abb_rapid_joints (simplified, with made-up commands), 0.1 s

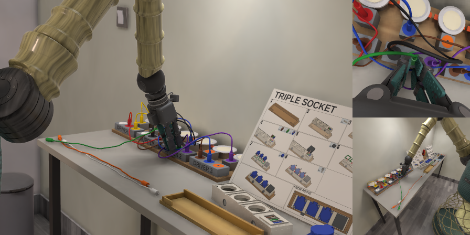R joints 139 13 4 111 -76 -24 98, 770 -321 900, 32 -23 -92, -58 -82 0, 12. Torso joints 600. Camera -924 -935 1422, 91 33 -24, 35 -94 4
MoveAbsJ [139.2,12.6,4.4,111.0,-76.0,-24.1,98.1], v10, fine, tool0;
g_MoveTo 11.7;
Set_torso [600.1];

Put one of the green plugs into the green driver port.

MoveAbsJ [139.1,12.7,4.5,110.9,-76.0,-24.1,98.0], v10, fine, tool0;
g_MoveTo 27.9;
